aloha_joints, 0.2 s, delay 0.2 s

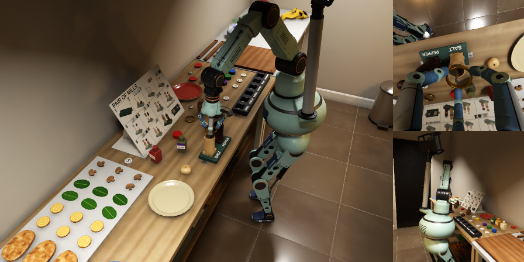R joints -45 29 92 -6 54 22, 370 377 170, 0 0 -100, 90 44 0, 48, tips 0 -30 146, 27 16 146, -30 17 146. Torso joints 294. Base. Camera 377 1540 1088, 4 -78 -63, -100 -4 -1
[-0.790, 0.505, 1.608, -0.099, 0.948, 0.392, 0.34, 0.000, -0.030, 0.146, 0.027, 0.016, 0.146, -0.030, 0.017, 0.146, 0.294, 0.000, 0.000, 0.000]

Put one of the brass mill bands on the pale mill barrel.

[-0.787, 0.536, 1.647, -0.100, 0.877, 0.202, 0.23, 0.000, -0.019, 0.142, 0.012, 0.009, 0.141, -0.016, 0.009, 0.141, 0.294, 0.000, 0.000, 0.000]
